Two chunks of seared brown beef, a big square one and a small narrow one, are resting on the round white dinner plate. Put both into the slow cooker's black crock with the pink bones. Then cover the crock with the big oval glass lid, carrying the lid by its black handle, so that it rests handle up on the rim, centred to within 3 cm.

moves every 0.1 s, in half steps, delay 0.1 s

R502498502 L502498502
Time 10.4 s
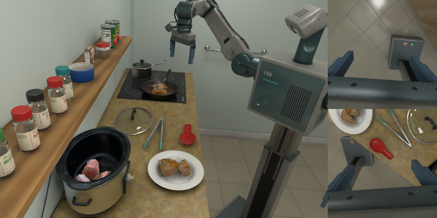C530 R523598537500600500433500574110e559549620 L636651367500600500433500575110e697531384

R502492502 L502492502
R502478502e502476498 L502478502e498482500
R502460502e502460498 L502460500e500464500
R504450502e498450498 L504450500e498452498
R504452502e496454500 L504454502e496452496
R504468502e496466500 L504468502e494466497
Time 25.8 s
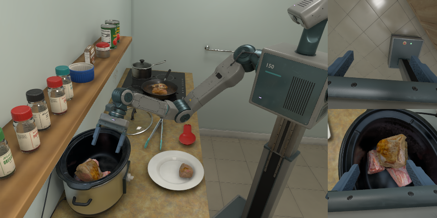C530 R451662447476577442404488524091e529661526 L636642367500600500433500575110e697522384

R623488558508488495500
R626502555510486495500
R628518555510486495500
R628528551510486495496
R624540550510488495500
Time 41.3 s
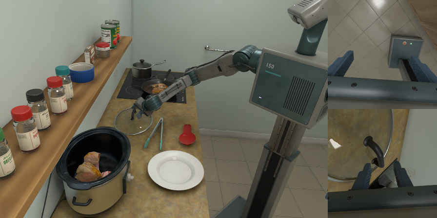C530 R466697582450560563427432506043e552649614 L636642367500600500433500575110e697522384

R480528536
R487520526
R493510515
R499502508
hold
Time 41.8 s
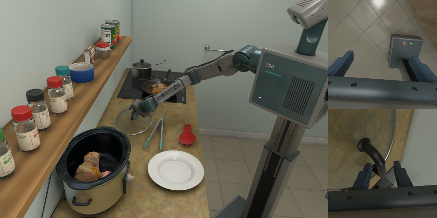C530 R461703589450559563427432506043e553649615 L636642367500600500433500575110e697522384

R500502504500500500460
R500502504500500500460
R500500504500500500460
hold
R500500502500500500470
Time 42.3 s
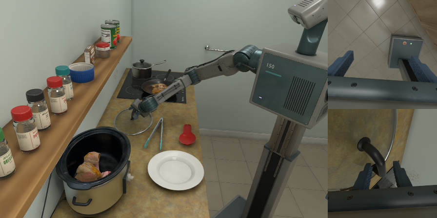C530 R461704590450559563427432506030e553649615 L636642366500600500433500575110e696522384

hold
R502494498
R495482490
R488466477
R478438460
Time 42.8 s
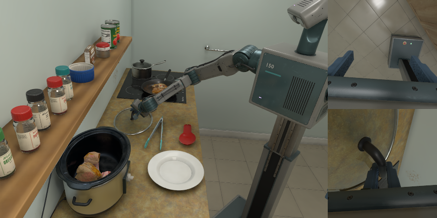C530 R461704590450559563427432506015e553649615 L636642367500600500433500575110e697522384

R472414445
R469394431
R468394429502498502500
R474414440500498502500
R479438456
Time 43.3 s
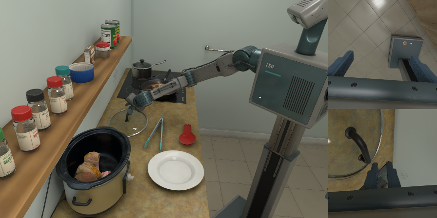C530 R454687578450560563427432506004e546651608 L636642367500600500433500575110e697522384

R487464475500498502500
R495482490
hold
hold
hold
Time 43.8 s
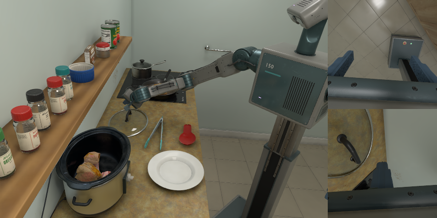C530 R451680572449559562427432505000e543653603 L636642367500600500433500575110e697522384

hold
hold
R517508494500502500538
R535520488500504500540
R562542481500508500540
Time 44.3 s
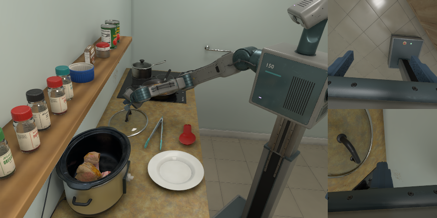C530 R452680572449559563427431505000e543653603 L636642367500600500433500575110e697522384

R575556482500510500540
R558558496500508500532
R527550511500506500500
R506532516
hold
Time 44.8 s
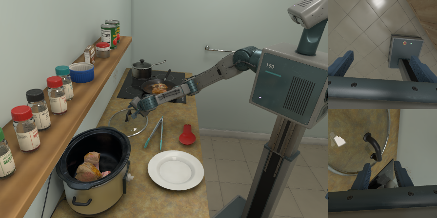C530 R463690570452559565428431509044e550661601 L636642367500600500433500575110e697522384

R500504504
hold
hold
hold
hold
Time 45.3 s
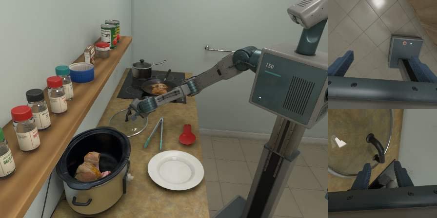C530 R462693571453559566428432509044e551662601 L636642367500600500433500575110e697522384

R493508513
R485520526
R474534543
R471540549
R471538549
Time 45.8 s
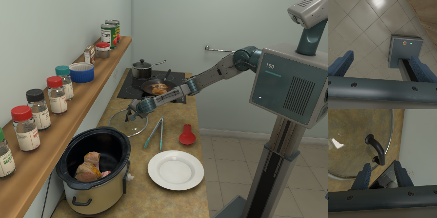C530 R460696575453559566428432509044e551661602 L636642367500600500433500575110e697522384

R476532541
R481524532
R488516523
R493508515
hold
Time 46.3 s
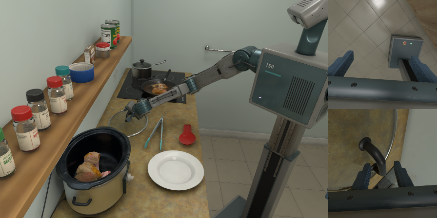C530 R455703583453559566428432509044e551660603 L636642367500600500433500575110e697522384

hold
R500502504500500500460
R500502504500500500460
R500502504500500500460
hold
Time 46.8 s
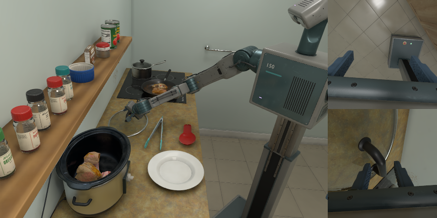C530 R454703583453559565428432510044e551659604 L636642366500600500433500575110e697522384

hold
hold
hold
R500500504502500500466
hold
hold
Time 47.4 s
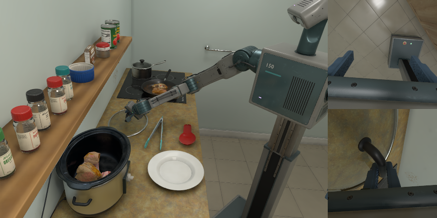C530 R454704584453559566428432509015e551660604 L636642367500600500433500575110e696522384

R502496500
R497482492
R492464483
R485436467
R479410456500498502500
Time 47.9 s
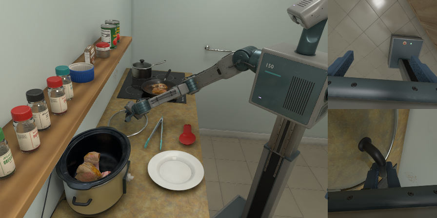C530 R453703583454559566427432509014e550660603 L636642367500600500433500575110e697522384

R480390444
R480386440500496502500
R482402448
R486426461
R494454479
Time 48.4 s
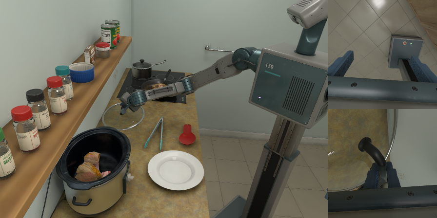C530 R448683572453560565427433508014e542658596 L636642367500600500433500575110e697522384

hold
hold
hold
hold
hold
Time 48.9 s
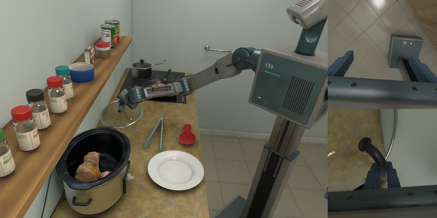C530 R447679570452560565427432508014e540658594 L635642367500600500433500575110e697522384

hold
R506490497
R508490497
hold
hold
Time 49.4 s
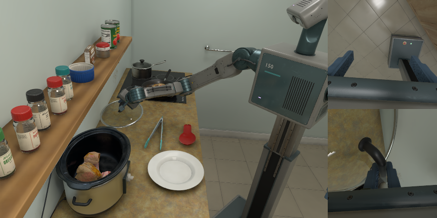C530 R447679569452559565427432508014e540658594 L636642367500600500433500575110e697522384

hold
hold
R501474488502498502500
R496454476
R489424457500496502500
R486402443500494502500
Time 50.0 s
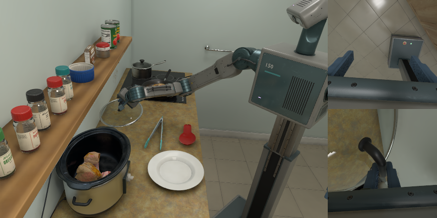C530 R446675567452559565427432507014e540659592 L636642367500600500433500575110e697522384

R485388429
R488388421500494504500
R491396410498494504500
R494408402498492504500
R499428390
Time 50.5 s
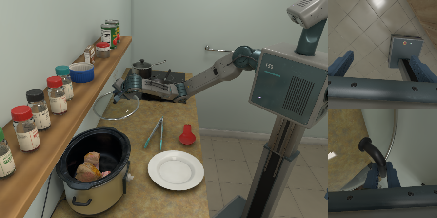C530 R442654551448559562427432504014e531660576 L636642367500600500433500575110e697522384

R506450379498496502500
R511472370
R512484366
R512490366500498500500
R508490368500500500500
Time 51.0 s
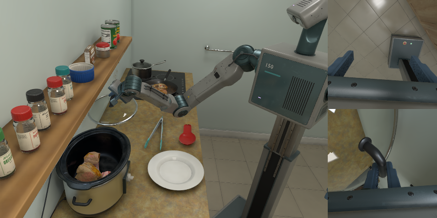C530 R442647525447559561427431503014e529664544 L636642367500600500433500575110e697522384

R506490369
R505490371
R504490369500500500500
R502492369
R502492369500500500500
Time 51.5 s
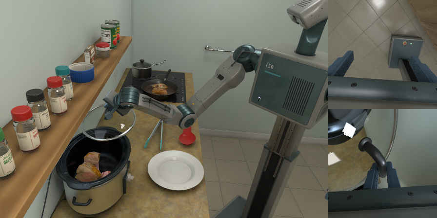C530 R442647497448559562427432504014e532661514 L636642367500600500433500575110e697522384

R501492369500500500500
R501490369
R499490371
R497492374
R494496384500496500500
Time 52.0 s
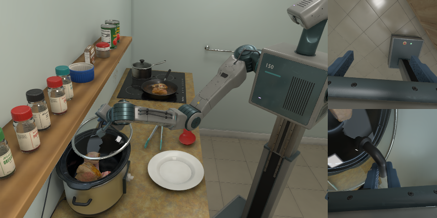C530 R441647468449559563427432504014e535648491 L636642366500600500433500575110e697522384

R489500411
R488504445
R492502477498498502500
hold
hold
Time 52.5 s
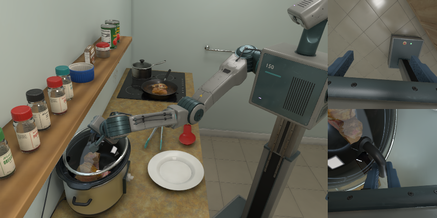C530 R439649452447559562427432503014e534632480 L636642366500600500433500575110e698522384

hold
R504492504500500500500
hold
hold
R500498502
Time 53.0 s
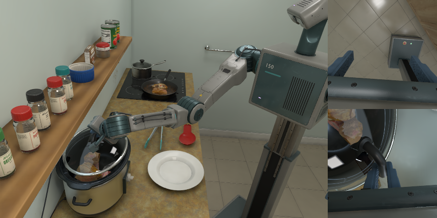C530 R438649452447559561427432503014e534632480 L636642366500600500433500575110e697522384

R496504500
R494512501
R496514500
R498516502
R502514502
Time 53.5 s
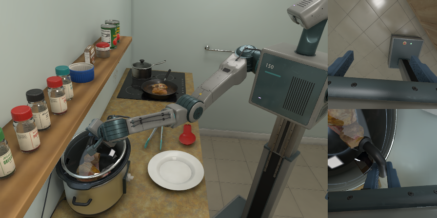C530 R437652452447559561427432503014e533629480 L636642366500600500433500575110e697522384

R504512502
R504512504500500500532
R504506504
hold
hold
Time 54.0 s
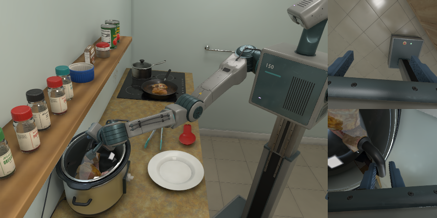C530 R436655451447559561427432503035e532629480 L636642366500600500433500575110e698522384

hold
hold
hold
hold
hold
R510490495
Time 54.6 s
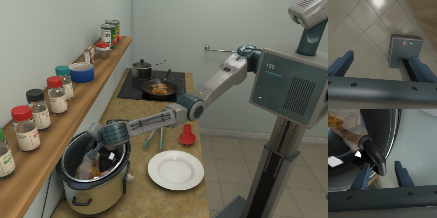C530 R437655452447559561427432502046e532628479 L636642366500600500433500575110e697522384

R521476486
R539456472
R557440464
R572432454
R583434451500500502500
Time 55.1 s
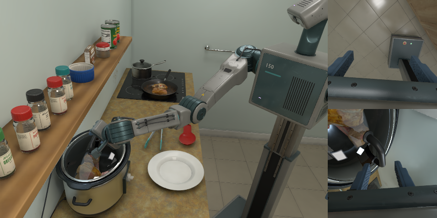C530 R443648446447559561427432503046e535629477 L636642366500600500433500575110e697522384

R595450450
R604470451
R608486453500500502500
R606496457
R591500466
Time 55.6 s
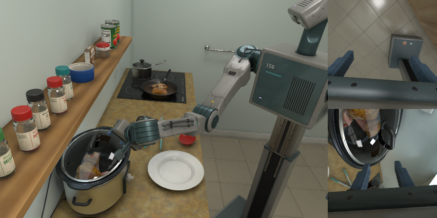C530 R464641435446558561428431502046e547634469 L636642366500600500433500575110e697522384

R568500477
R539500490
hold
hold
hold
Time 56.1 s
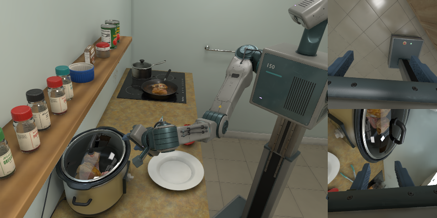C530 R475641430446558561428431502046e557639465 L636642366500600500433500575110e697521384

hold
hold
R502496504
hold
R499498508
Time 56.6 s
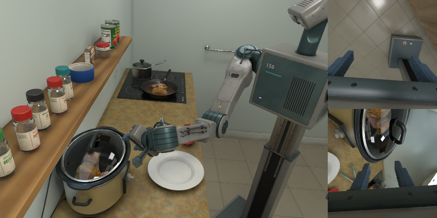C530 R475641430446558561428431502046e557638465 L636642366500600500433500575110e697522384

hold
hold
hold
hold
hold
hold
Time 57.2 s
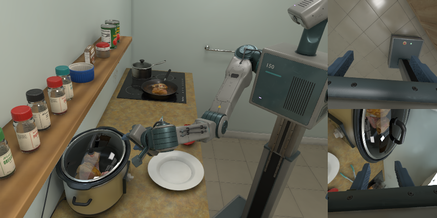C530 R475641431446558561428431502046e557639466 L636642366500600500433500575110e697522384

hold
hold
hold
hold
hold
